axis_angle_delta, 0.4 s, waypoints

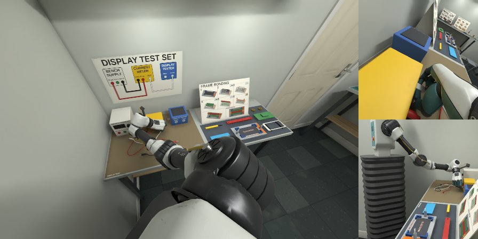R 478 -459 19, 14 -18 -97, -65 -76 5, 3, tips 18 34 106, 18 59 108, 6 45 63, -10 43 56, -22 42 51. Base. Head -55 46. Camera 38 -70 706, 40 -57 -72, -82 -57 0

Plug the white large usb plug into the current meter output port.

position: 0.3 -0.2 0.0; gripper: 0.0; thumb: 0.1 1.3 -0.7; index: 0.2 -1.3 -0.7; middle: 0.0 0.0 -0.1; ring: 0.0 0.0 0.0; little: 0.1 -0.1 0.0
base: 0.0 0.0 0.0
